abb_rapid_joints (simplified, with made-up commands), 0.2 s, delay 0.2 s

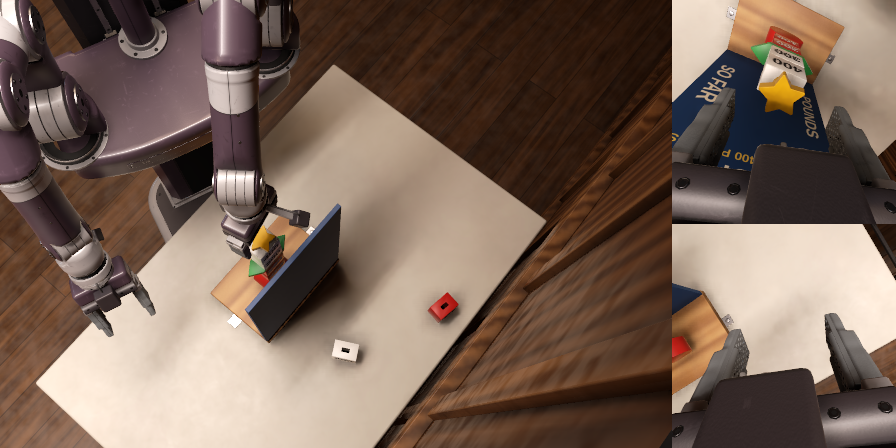R joints 17 -16 69 112 146 14 -161, 368 -248 268, 48 0 -88, 0 -100 0, 71. L joints -30 6 29 106 -1 39 -114, 353 23 350, 1 1 -100, -58 82 0, 84. Torso joints 808. Base. Camera 714 -28 1487, -25 15 -96, 47 88 1
T_ROB_R: MoveAbsJ [16.5,-16.4,68.6,111.9,145.5,14.1,-160.9], v10, fine, tool0;
T_ROB_R: g_MoveTo 70.6;
T_ROB_L: MoveAbsJ [-29.9,6.4,28.7,105.6,-0.8,39.1,-114.4], v10, fine, tool0;
T_ROB_L: g_MoveTo 83.9;
Set_torso [807.9];
Set_base [0.0,0.0,0.0];

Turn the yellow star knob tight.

T_ROB_R: MoveAbsJ [16.5,-16.5,68.6,111.9,145.6,14.1,-160.9], v10, fine, tool0;
T_ROB_L: MoveAbsJ [-39.3,-0.7,28.3,111.7,-0.8,41.1,-105.0], v200, fine, tool0;
T_ROB_L: g_MoveTo 92.9;
Set_base [0.2,-0.1,0.0];
